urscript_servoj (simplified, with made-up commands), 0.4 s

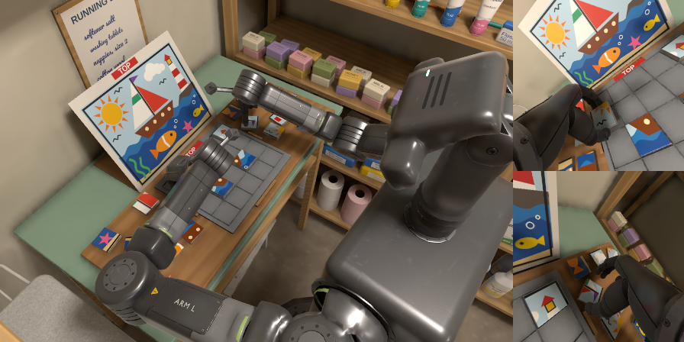R joints 42 21 -28 84 -1 -102 68, 571 -298 65, 0 0 -100, 58 -81 0, 60, tips 15 9 124, 23 84 125, 6 84 126, -10 40 66, -22 39 59. L joints 71 16 -86 93 35 -85 84, 514 3 71, 0 0 -100, -99 -11 0, 48, tips 15 -15 124, 24 -78 126, 7 -78 126, -10 -42 56, -22 -41 51. Torso joints 346. Base. Camera 17 349 911, 37 -47 -80, -78 -63 1
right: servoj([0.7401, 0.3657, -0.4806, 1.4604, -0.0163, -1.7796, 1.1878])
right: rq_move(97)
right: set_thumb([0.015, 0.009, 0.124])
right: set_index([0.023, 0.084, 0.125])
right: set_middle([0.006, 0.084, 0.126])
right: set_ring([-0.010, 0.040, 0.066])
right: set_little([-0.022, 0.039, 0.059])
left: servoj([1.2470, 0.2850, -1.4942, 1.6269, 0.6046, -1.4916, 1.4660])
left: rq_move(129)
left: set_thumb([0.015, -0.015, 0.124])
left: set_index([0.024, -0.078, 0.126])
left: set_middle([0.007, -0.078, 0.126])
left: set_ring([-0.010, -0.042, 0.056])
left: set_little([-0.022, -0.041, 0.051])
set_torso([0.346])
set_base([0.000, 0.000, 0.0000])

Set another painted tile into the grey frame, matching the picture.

right: servoj([0.7050, 0.3591, -0.4849, 1.4267, -0.0314, -1.7204, 1.2089])
right: rq_move(105)
right: set_thumb([0.015, 0.012, 0.124])
right: set_index([0.023, 0.081, 0.125])
right: set_middle([0.006, 0.081, 0.126])
right: set_little([-0.021, 0.039, 0.059])
left: servoj([1.2105, 0.2807, -1.5117, 1.5985, 0.5689, -1.4505, 1.4656])
left: rq_move(168)
left: set_thumb([0.016, -0.024, 0.123])
left: set_index([0.023, -0.074, 0.125])
left: set_middle([0.006, -0.073, 0.125])
set_base([0.000, 0.000, -0.0002])
